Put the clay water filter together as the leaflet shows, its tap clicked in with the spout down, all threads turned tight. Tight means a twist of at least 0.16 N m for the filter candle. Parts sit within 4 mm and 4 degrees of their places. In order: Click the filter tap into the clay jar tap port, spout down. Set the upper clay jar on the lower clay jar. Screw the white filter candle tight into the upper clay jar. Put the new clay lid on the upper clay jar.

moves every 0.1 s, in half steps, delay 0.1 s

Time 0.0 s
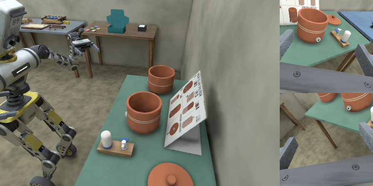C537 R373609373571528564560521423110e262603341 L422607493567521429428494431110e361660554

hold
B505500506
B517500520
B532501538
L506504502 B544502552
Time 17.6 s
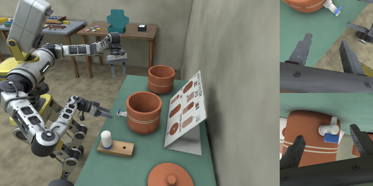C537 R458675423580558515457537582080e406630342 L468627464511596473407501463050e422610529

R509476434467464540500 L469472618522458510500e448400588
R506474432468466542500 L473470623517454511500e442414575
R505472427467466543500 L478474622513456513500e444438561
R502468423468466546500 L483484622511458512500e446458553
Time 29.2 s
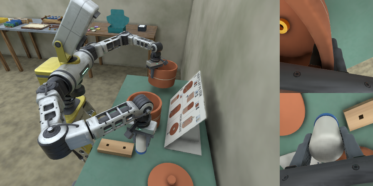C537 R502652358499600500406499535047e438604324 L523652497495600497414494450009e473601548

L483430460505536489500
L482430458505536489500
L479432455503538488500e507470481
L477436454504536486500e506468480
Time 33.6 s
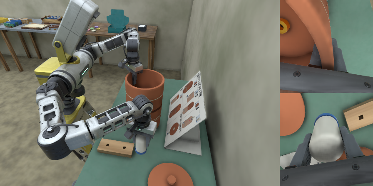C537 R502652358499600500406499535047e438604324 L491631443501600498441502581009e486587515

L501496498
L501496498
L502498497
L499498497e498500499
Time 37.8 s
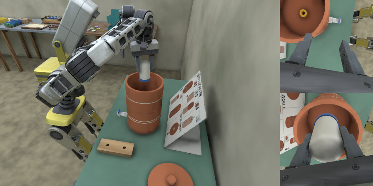C537 R505594415504600498402503478047e456564368 L484593450501592460403511523050e473577535

R502552534502492504500e520520510 L477448533472452510500
R501544513501496503500e510516495 L479452532475458510500
R500532500 L485462526480468509500
R500524500 L489474521488478507500
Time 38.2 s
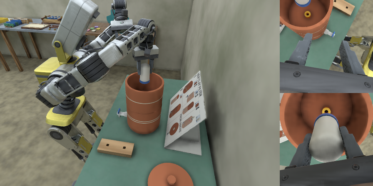C537 R506606425500600500404500472047e461569371 L478581457513580441402503482050e462578549

R501512498 L493486510495488504500
L498496503
hold
hold
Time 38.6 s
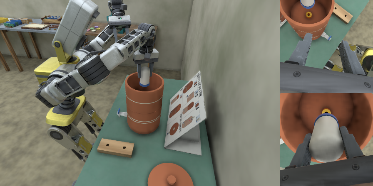C537 R506608425500600500404500472047e462569370 L477578460516578439403500474050e460578551

hold
hold
hold
R498500499 L502502501
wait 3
R499514502
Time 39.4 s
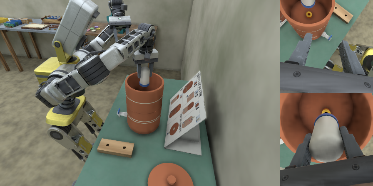C537 R506608425500600500404500472047e461569370 L477578460516578440403500475050e460578551

R499532502
R501550503
R501558503e507520485
R499560502e506518487
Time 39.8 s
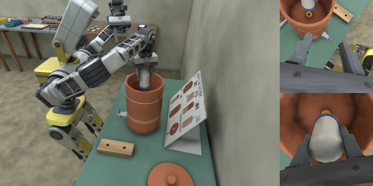C537 R506615425500600500404500472047e463572369 L477578460516578440403500475050e460578551

R499554502e506518487
R500538500e505514492
R500524500e502510494
R500516500e500506496
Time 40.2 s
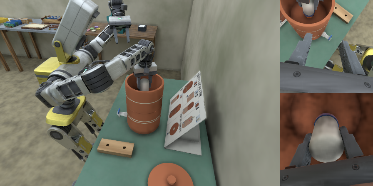C537 R506627425500600500404500472047e464576366 L477578460516578440403500475050e460578551

R500514500
R500514500
R500512500
R500506500
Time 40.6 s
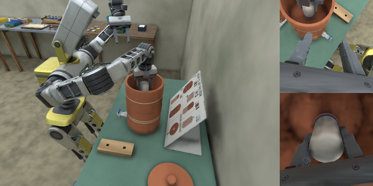C537 R506630425500600500404500472047e465578366 L477578460516578440403500475050e460578551

hold
hold
R498502499502544501504
R497502501502586501500e491482503
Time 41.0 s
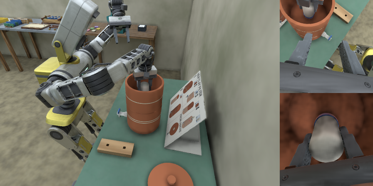C537 R506631425500600500401500485047e465577366 L477578460516578440403500475050e460578551

R497502501502602501500
R497502501502604501500
R497502501502604501500e488478507
R497502501502604501500
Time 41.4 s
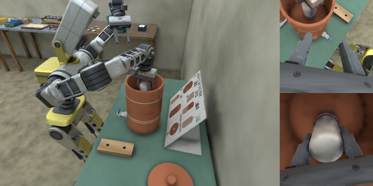C537 R506631425500600500413500550047e463574367 L477578460516578440403500475050e460578551

R497502501502604501500
R497502501502604501500e486476510
R496502502502606501500
R496502502502606501500
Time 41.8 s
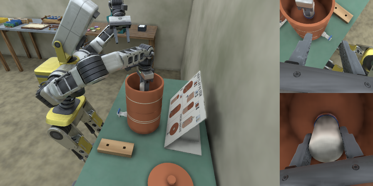C537 R506631425500600500484500599047e460567370 L477578460516578440403500475050e460578551

R496502502502604501500e485474516
R498502503503604499500e488480511
R498502503503604499500
R498502503503604499500e500500500
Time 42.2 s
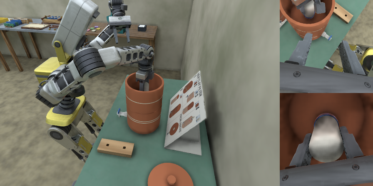C537 R506631425500600500559500581047e458563373 L477578460516578440403500475050e460578551

R498502503500604500500e502504497
R498502503501604498500e501502498
R498502503501604498500
R498502503500598500500
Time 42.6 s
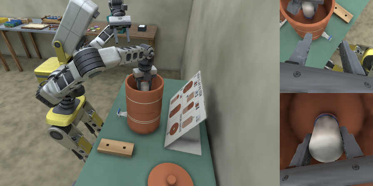C537 R506631425500600500599500515047e458563373 L477578460516578440403500475050e460578551

R499502502501560498500
R499500502501522498500
hold
hold
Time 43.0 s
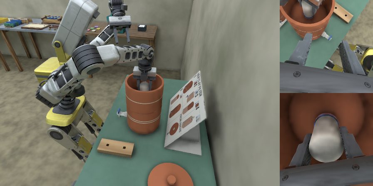C537 R506631425500600500599500488047e457562375 L477578460516578440403500475050e460578551

R498502503501498498513
hold
R499500502
hold
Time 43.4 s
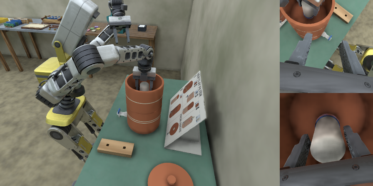C537 R506631426500600500599500488060e457562374 L477578460516578440403500475050e460578551

R502498501500494500500
R502500501500456500500e505506496
R500500500500416500500
R498500499500398500500
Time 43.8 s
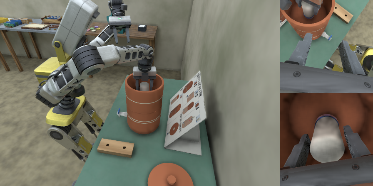C537 R506631426500600500598500521060e458564373 L477578460516578440403500475050e460578551

R498500499500396500500e514522483
R500500500500396500500
R500500500500396500500
R501502498500396500500e510522488
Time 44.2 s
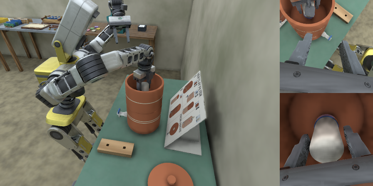C537 R505631426500600500554500584060e461570369 L477578460516578440403500475050e460578551

R499500497499394497500
R500498500499394497500
R500500500500396500500e510522492
R500502500500396500500
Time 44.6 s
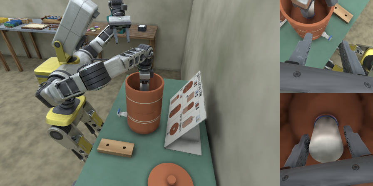C537 R506631426500600501477500597060e463574367 L477578460516578440403500475050e460578551

R500500500500396500500
R501500498498394499500e509518497
R501500498498394499500
R500500500500396500500e508516495
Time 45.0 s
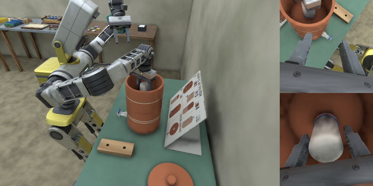C537 R506631425500600500414500551060e465579365 L477578460516578440403500475050e461578551

R500500500500396500500
R500500500498396499500
R500502500498394499500e505516496
R501500498500394500500
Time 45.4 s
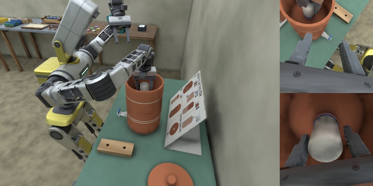C537 R506631425500600500401500484060e467582365 L477578460516578440403500475050e460578551

R502500501500396500500
R502500501500396500500e506514499
R502500501500394500500
R500500500500396500500
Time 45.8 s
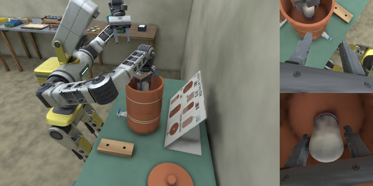C537 R506631425500600500451500413060e469586364 L477578460516578440403500475050e460578551

R500502500500396500500e504512500
R499500502501394498500
R499500502499402497500
R500500500498440499500
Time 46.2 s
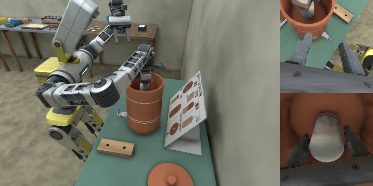C537 R506631426500600500526500403060e470590364 L477578460516578440403500475050e460578551

R502500501500478500500
hold
hold
R500500500500502500481
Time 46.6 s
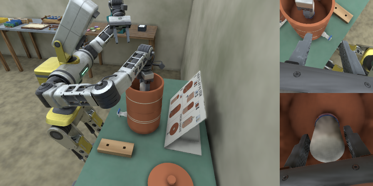C537 R506631426500600500536500407060e470590365 L477578460516578440403500475050e460578551

hold
R500502500
hold
R499502502500506500500
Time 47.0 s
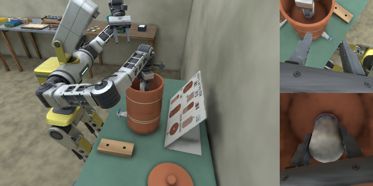C537 R506631426500600500535500406046e470590365 L477578460516578440403500475050e460578551

R498502499500544500500e496488500
R498502499502584501500
R498502499502602501500
R498502499502606501500e494484498
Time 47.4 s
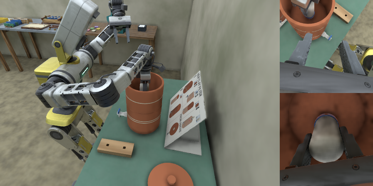C537 R506631425501600500494500400047e469588364 L477578460516578440403500475050e460578551

R497502501502606501500
R497502501502606501500
R497502501502606501500e494486498
R497502501502606501500
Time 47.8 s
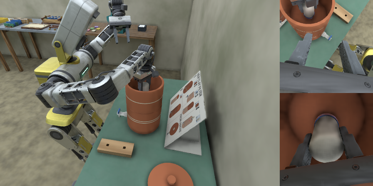C537 R506631425500600500424500435047e468585365 L477578460516578440403500475050e460578551

R497502501502606501500e491482499
R497502501502606501500
R497502501503606499500
R496502502503604499500e491482499
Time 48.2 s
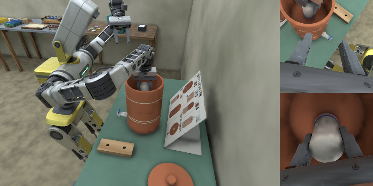C537 R506631425500600499400500510047e467582365 L477578460516578440403500475050e460578551

R496502502503604499500
R496502502503606499500e490480501
R496502502503606499500
R496502502503606499500e488476504
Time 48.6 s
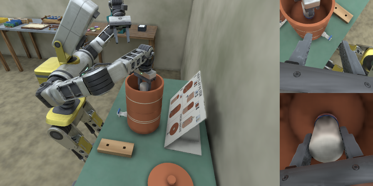C537 R506631425500600500445500584047e465577366 L477578460516578440403500475050e460578551

R496502502503606499500
R498502503501606498500
R498502503501604498500e488478507
R498502503501604498500
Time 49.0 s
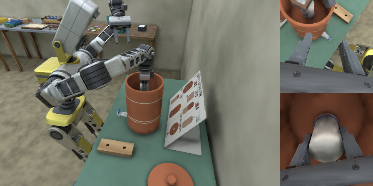C537 R506631425500600500512500599047e463573368 L477578460516578440403500475050e460578551

R498502503501606498500e486476510
R498502503501606498500
R498502503501606498500e486474515
R499502502501606498500
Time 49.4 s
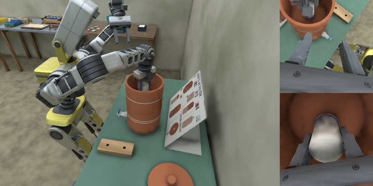C537 R506631426500600500579500561047e460568370 L477578460516578440403500475050e460578551

R499502502500604500500e484474518
R499502502500598500500
R499502502500562500500
R499500502500522500500
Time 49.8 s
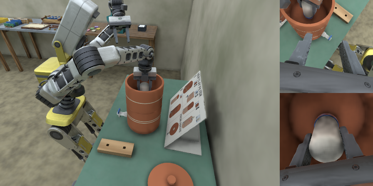C537 R506631426500600500599500490047e457563374 L477578460516578440403500475050e460578551

hold
hold
R499500502500500500513
hold
hold
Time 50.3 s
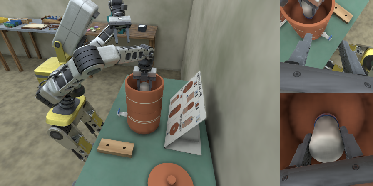C537 R506631426500600500599500488060e457562374 L477578460516578440403500475050e460578551

hold
R500500500501476498500
R500500500501434498500e508512488
R498500499500404500500
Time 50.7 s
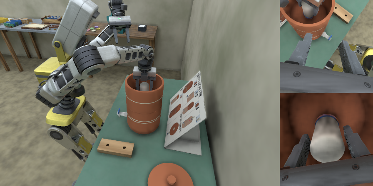C537 R506631426500600501600500502060e458564373 L477578460516578440403500475050e460578551

R500498500498396499500
R500500500500396500500e513522484
R500500500500396500500
R498500499500396500500
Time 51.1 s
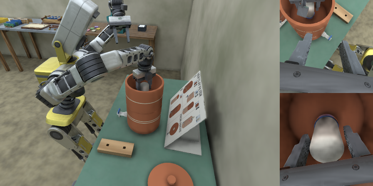C537 R506631426500600500569500572060e461569369 L477578460516578440403500475050e460578551

R499500497500394500500e510522488
R501500498498394499500
R500500500498396499500
R500500500500396500500e508520491
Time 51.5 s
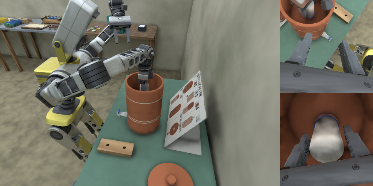C537 R505631426500600500506500600060e463573367 L477578460516578440403500475050e460578551

R501500498500396500500
R501500498500396500500
R500502500500394500500e509520494
R500502500500394500500
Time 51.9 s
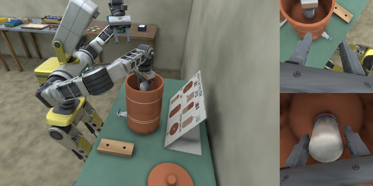C537 R506631425500600500433500574060e465578365 L477578460516578440403500475050e460578551

R500500500500396500500e507516497
R500500500500396500500
R500500500499394497500e507516497
R501500498501394498500
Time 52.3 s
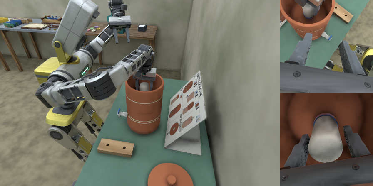C537 R506631425500600500400500494060e467583364 L477578460516578440403500475050e460578551

R503500499500396500500e506514499
R502500501498396499500
R499500502498396499500
R499500502500394500500e506514502
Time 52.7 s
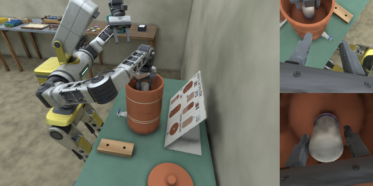C537 R506631425500600500435500424060e469587364 L477578460516578440403500475050e460578551

R502500501500394500500
R502500501500396500500
R500502500500396500500e503510499
R500500500501418498500
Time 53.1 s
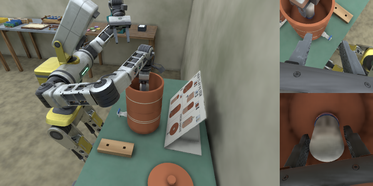C537 R506631426500600500499500400060e470589365 L477578460516578440403500475050e460578551

R500498500501460498500
R500500500
hold
hold
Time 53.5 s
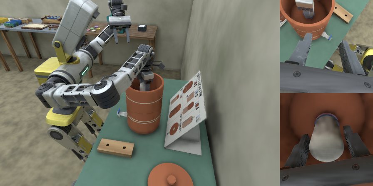C537 R506631426500600501536500407060e470590364 L477578460516578440403500475050e460578551

R500500500500502500481
R500502500
R499502502500500500500
hold
R500502500500524500500
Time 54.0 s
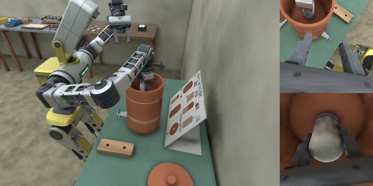C537 R506631426500600501535500406047e470590364 L477578460516578440403500475050e460578551

R500502500500566500500
R500502500500594500500e496486500
R498502499499604502500
R498502499501606503500
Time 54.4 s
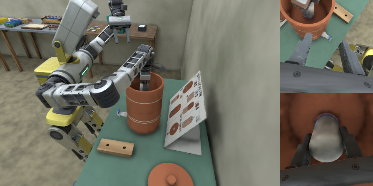C537 R506631425501600500493500400047e469589364 L477578460516578440403500475050e460578551

R498502499502606501500e494486498
R498502499502604501500
R497502501502604501500e493484500
R497502501502606501500
